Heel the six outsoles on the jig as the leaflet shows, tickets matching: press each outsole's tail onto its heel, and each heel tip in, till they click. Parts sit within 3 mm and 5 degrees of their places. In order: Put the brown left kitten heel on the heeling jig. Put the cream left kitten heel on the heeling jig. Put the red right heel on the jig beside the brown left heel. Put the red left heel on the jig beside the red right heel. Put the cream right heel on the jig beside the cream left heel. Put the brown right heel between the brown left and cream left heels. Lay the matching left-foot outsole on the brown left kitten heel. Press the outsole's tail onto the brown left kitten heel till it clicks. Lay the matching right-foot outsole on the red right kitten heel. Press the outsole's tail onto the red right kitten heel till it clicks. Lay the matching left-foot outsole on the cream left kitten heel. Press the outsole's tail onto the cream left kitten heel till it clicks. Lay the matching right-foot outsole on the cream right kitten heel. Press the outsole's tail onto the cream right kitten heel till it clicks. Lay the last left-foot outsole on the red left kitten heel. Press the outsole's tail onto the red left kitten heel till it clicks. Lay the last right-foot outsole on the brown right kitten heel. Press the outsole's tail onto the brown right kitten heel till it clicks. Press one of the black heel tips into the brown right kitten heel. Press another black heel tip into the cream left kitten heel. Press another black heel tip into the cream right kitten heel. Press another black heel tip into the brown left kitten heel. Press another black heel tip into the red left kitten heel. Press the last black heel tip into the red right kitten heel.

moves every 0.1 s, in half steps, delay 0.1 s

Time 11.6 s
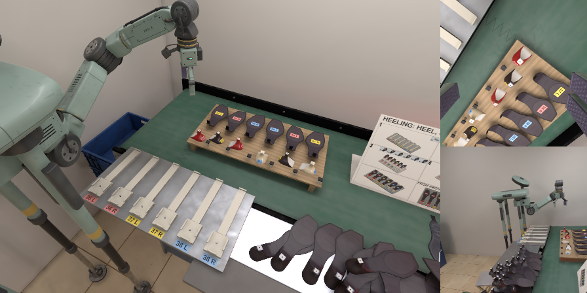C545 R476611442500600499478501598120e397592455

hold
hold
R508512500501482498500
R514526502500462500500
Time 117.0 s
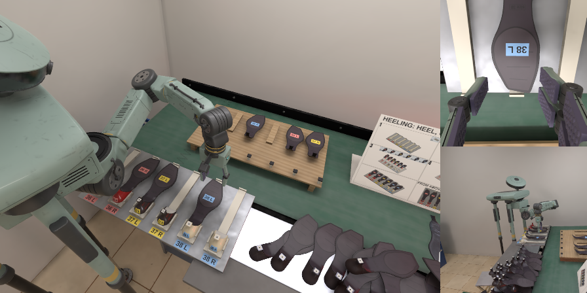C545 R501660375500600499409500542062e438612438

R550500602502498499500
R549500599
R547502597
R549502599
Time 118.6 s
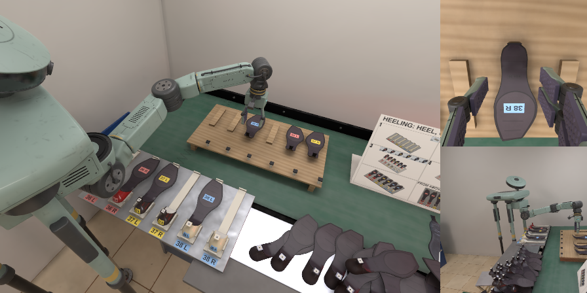C545 R541661455499600499408500540062e455618433

hold
hold
R499520502
R499538502
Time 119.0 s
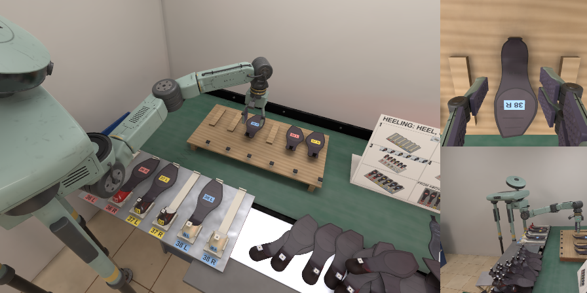C545 R541661455500600500408500540062e456618433

R499550502
R499552502
R499546502
R499538502
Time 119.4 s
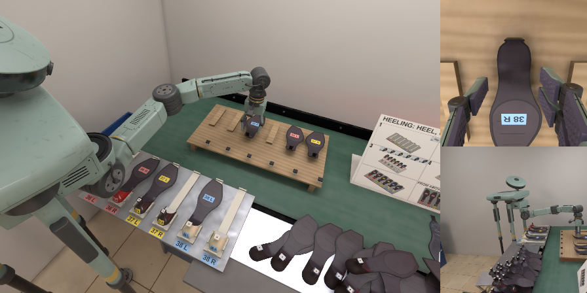C545 R541672456500600500408500540062e454623435

R500526500e495508503
R500518500501500498468e491502504
hold
R500504500
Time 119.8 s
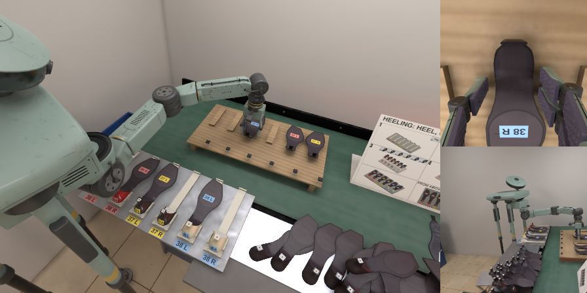C545 R541678456501600500408500540061e453626436

hold
hold
hold
hold
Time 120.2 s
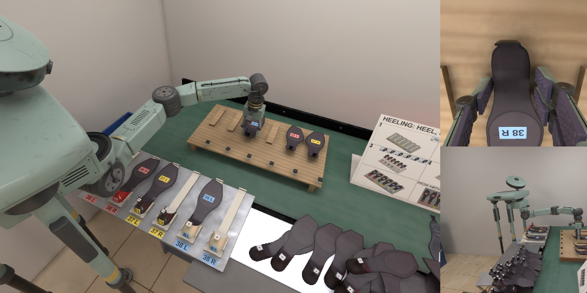C545 R541678456501600500408500540050e453626436

hold
hold
hold
R498472499
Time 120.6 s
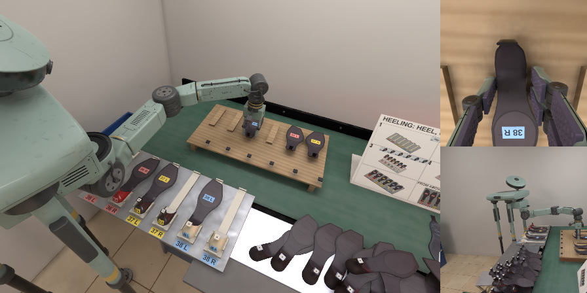C545 R541678456501600500408501540040e453626436

R499442496499500502500
R494432476
R488442451
R482462427e471476507
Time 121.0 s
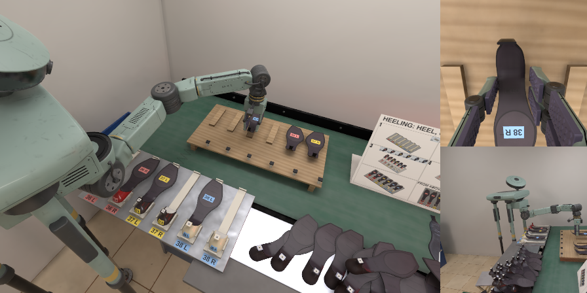C545 R540666452500600500408500540038e453622435

R477476405500500500490e471482509
R472488394e471492509
R472494392e478494507
R474498392498502501500e489496503
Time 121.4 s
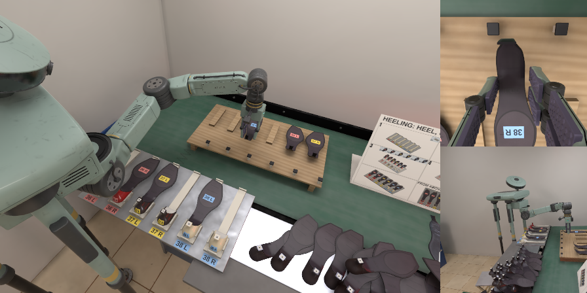C545 R535662431501600501408500540037e447618437

R473500390e496498501
R472502392e500500500
R474500392e509496496
R474500392e514492493
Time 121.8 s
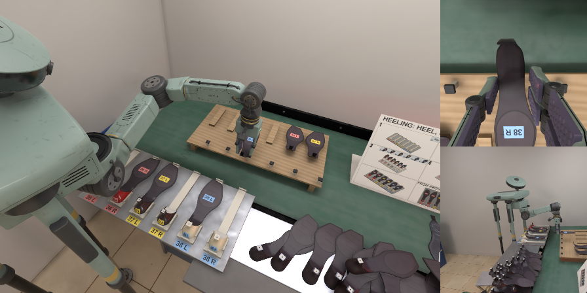C545 R529661408500600501409500541037e445617437

R473502390e519488490
R473502390
R474500392498502501500
R474504392
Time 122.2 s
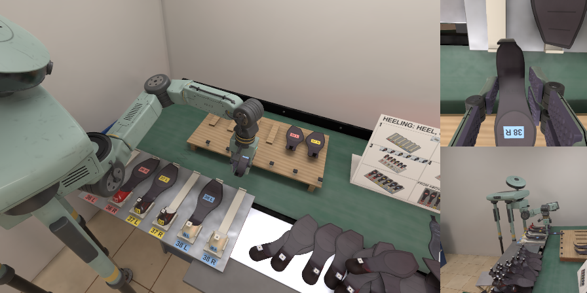C545 R523662384500600501409500541037e449615435

R474508392e541486478
R474516394
R471524397
R470536401498502499500
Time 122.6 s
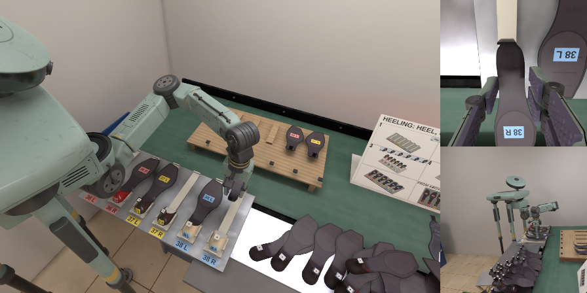C545 R517664360500600501409500541037e459612430

R471546412
R476548432
R485540455e527508482
R491524477
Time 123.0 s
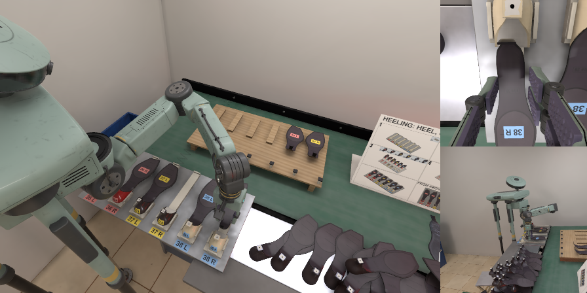C545 R511674343500600500409500542037e469614424

hold
R500500500500500500490
hold
hold
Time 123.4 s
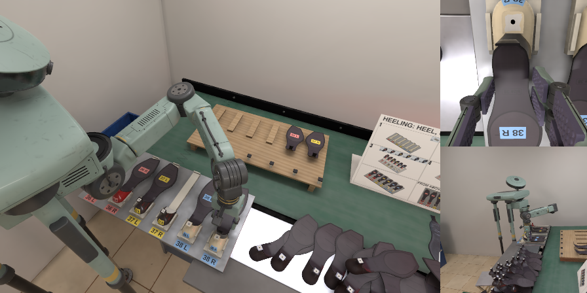C545 R510676341500600500409500542046e471615423

hold
hold
hold
hold
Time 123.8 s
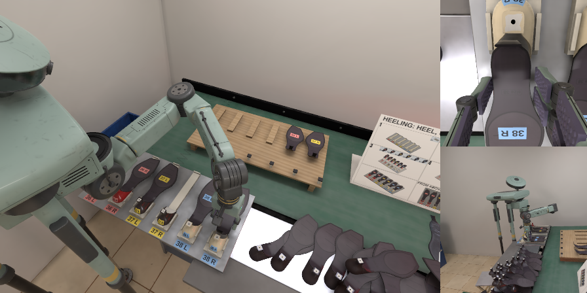C545 R510676341500600500409500542051e471615423

hold
R497508497500502500500
R492514492500504500500
R494516492
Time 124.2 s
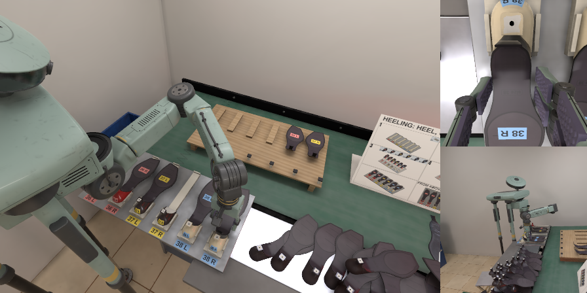C545 R510677341500600500410500543052e471615423

R497516497
R500512500
R500506500
R500502500
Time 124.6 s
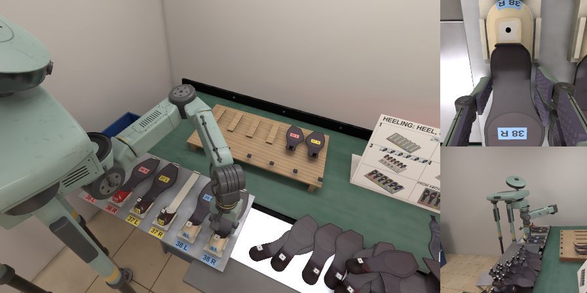C545 R509680340500600500410500544052e472617422

hold
hold
R500502500500500500510
hold
R500500500
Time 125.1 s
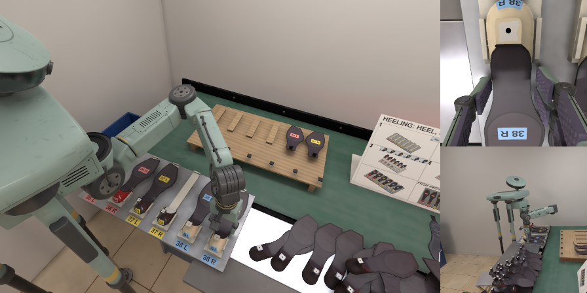C545 R509680340500600500410500544055e472617422

hold
R500490500
R501474498
R503472495500500500460
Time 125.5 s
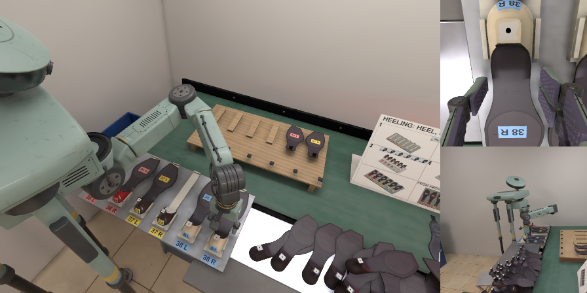C545 R509679340500600500410500544062e472617422

R504486493500498500460
R504498493500496500460
R503500497500498500460
R500500500500500500464
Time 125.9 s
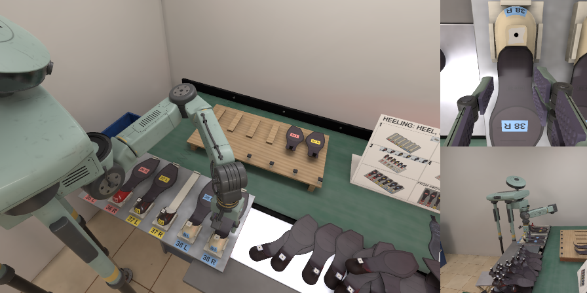C545 R510676339500600500409500542045e473615421

R500500500
R500502500
R500506500
R500512500
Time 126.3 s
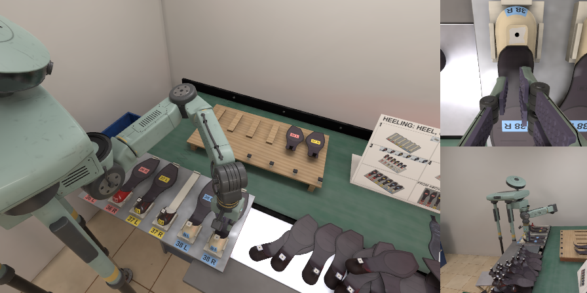C545 R510676339500600500409500542014e473615421

R500518500
R500520500
R500524500
R500526500
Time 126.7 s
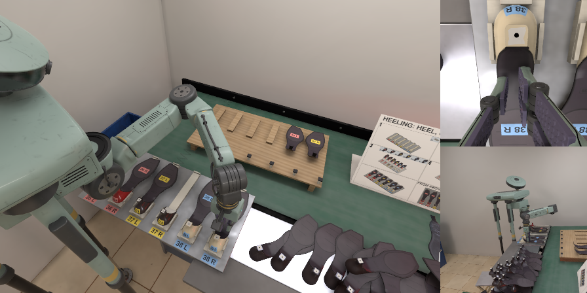C545 R510678339500600500409500542013e473616421

hold
R502524499
hold
hold
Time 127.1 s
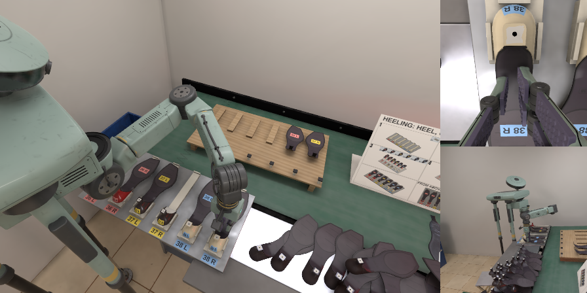C545 R510678339499600499410499543013e473617422

R502512499e501492496
R502500499503498497511
R501476498
R500446500
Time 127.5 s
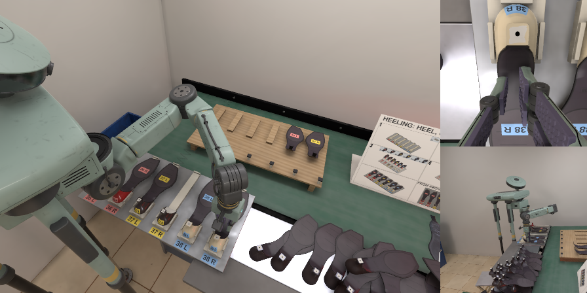C545 R510678339499600500409499542014e473616421

R508420508501496498500
R519414522500488500500
R534428544498476501500e473466509
R547446564498466501500
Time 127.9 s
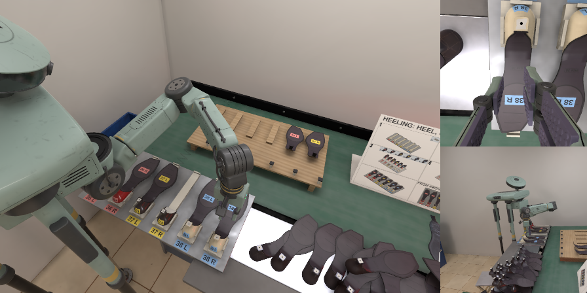C545 R513660342500600500407500536024e471609421

R559464575498462499500
R562478578498460499500
R564488581498456499500
R564494581498456499500e486496507
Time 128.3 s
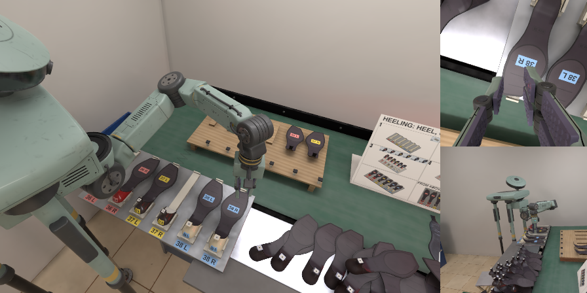C545 R526653358500600497400500507024e465606424

R562498580498458499500e491494502
R565498583498456499500
R564498581499456498500
R562500578501458498500
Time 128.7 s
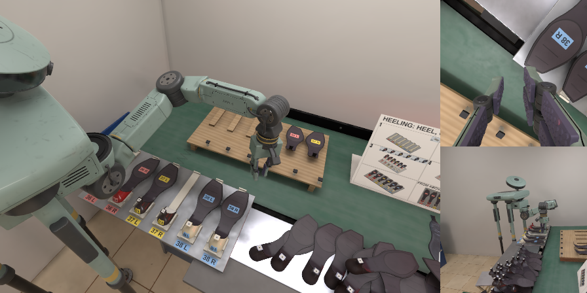C545 R540652377500600495404499474024e463606425

R564500579501458498500e513498491
R564498579499458498500e518498488
R565498583499456496500e522500485
R564500581499456496500
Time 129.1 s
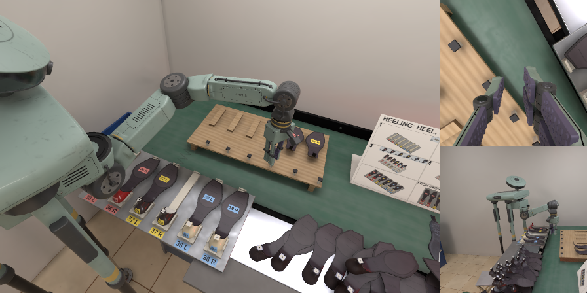C545 R554652394503600494417499444024e466607423

R564498581499456496500
R566498581501456498500
R566498579501458496500
R563500576501460496500
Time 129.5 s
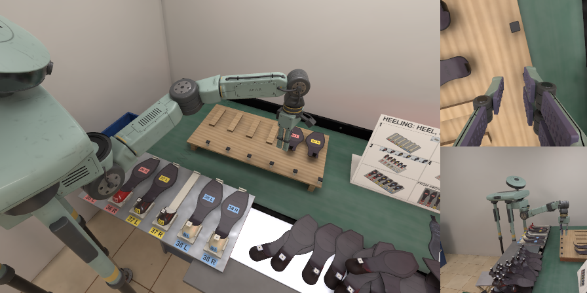C545 R568651412506600494440499420024e475609418

R553500565501466496500
R538500543501476496500
R521498522503486497500
hold
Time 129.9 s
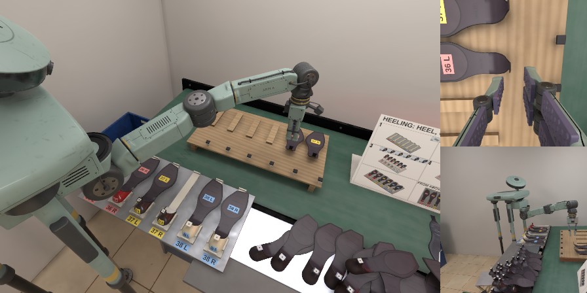C545 R577651424508599495458499409024e487611405

R504500501
hold
hold
hold
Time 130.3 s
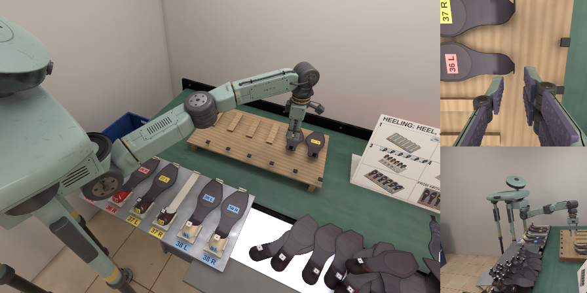C545 R578651425509599496460500408024e488612404

hold
R501510498
R501520496
R501532496e496508514
R503542497e494510515
